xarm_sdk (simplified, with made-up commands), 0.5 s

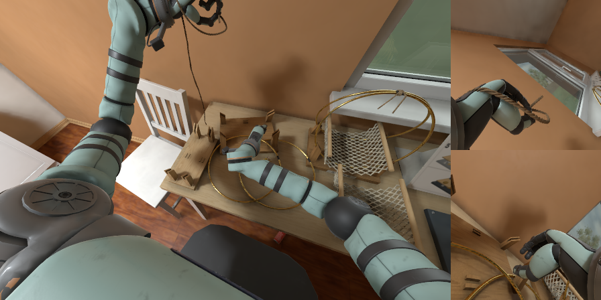R 548 95 853, 60 -10 -79, 79 -11 61, 23, tips 12 21 104, 18 57 105, 3 57 105. L 565 245 1224, 52 -67 -53, -27 47 -84, 0, tips 15 -33 91, 16 -43 92, 5 -38 53. Base. Head 24 49. Camera 131 34 1354, 50 27 -83, 40 -91 -5
right.set_servo_cartesian([548.2, 94.8, 853.4, 142.7, 0.8, 81.3])
right.set_gripper_position(243)
right.move_thumb(11.9, 21.5, 104.2)
right.move_index(18.4, 57.3, 105.3)
right.move_middle(3.1, 56.8, 105.0)
left.set_servo_cartesian([565.0, 245.1, 1224.3, -122.3, 3.7, -144.3])
left.set_gripper_position(0)
left.move_thumb(14.6, -33.3, 91.3)
left.move_index(15.9, -42.9, 92.1)
left.move_middle(5.5, -37.6, 53.1)
base.move(0.0, 0.0, 0.0)
head.move(23.9, 48.8)

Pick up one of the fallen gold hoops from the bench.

right.set_servo_cartesian([542.7, 99.5, 839.9, 140.7, 0.1, 80.1])
right.move_thumb(12.8, 21.6, 104.2)
right.move_index(18.7, 57.6, 105.9)
right.move_middle(3.1, 57.1, 105.0)
left.set_servo_cartesian([565.1, 244.8, 1224.0, -122.4, 3.7, -144.3])
left.set_gripper_position(2)
left.move_thumb(15.7, -41.7, 86.1)
left.move_index(17.5, -35.8, 87.7)
left.move_middle(5.4, -37.7, 53.0)
